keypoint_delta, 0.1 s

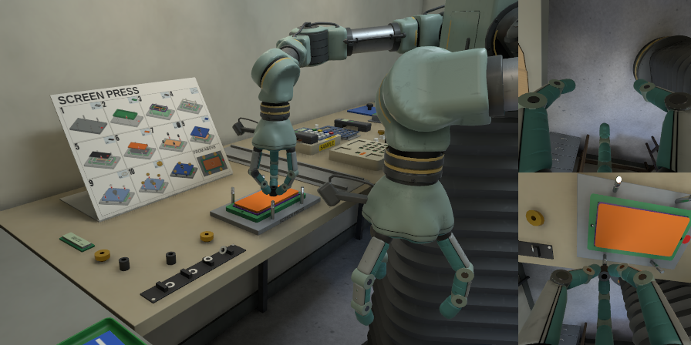R 32 338 854, 0 100 0, 89 0 46, 13, tips 0 -15 146, 12 7 147, -13 7 147. L 165 309 433, 1 100 -1, -12 1 99, 95, tips 0 55 146, 48 -28 146, -48 -27 147. Base. Camera 1229, 0 34 94, 100 0 0

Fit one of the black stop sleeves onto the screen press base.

R499513503511501506488501494t500503498i493496496m506498497 L500500500499500505500500496t500500500i500500500m500500500 B500500500
